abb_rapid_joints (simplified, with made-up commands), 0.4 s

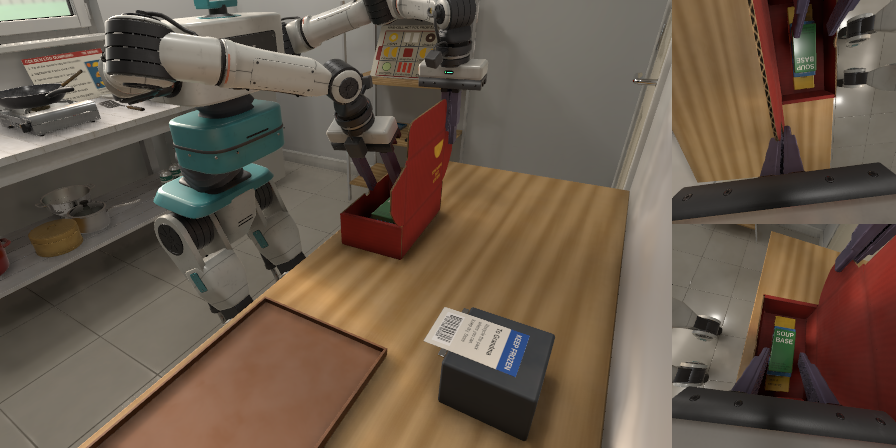R joints 106 30 -112 95 -68 49 -35, 505 -22 112, 11 45 -89, 99 -1 12, 53. L joints 109 13 -111 58 -71 92 -47, 579 149 173, -1 14 -99, -100 -4 0, 2. Torso joints 322. Base. Camera 867 -748 480, -49 72 -50, 84 54 -5
T_ROB_R: MoveAbsJ [105.9,30.4,-112.4,95.5,-67.5,48.8,-35.3], v10, fine, tool0;
T_ROB_R: g_MoveTo 53.5;
T_ROB_L: MoveAbsJ [109.0,13.1,-111.1,57.8,-71.4,92.2,-47.4], v10, fine, tool0;
T_ROB_L: g_MoveTo 1.8;
Set_torso [321.9];
Set_base [0.0,0.0,0.0];

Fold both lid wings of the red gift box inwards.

T_ROB_R: MoveAbsJ [115.8,34.6,-111.9,93.5,-63.2,66.1,-38.8], v300, fine, tool0;
T_ROB_R: g_MoveTo 50.0;
T_ROB_L: MoveAbsJ [109.0,13.1,-111.1,57.7,-71.3,92.3,-47.4], v10, fine, tool0;
T_ROB_L: g_MoveTo 0.0;
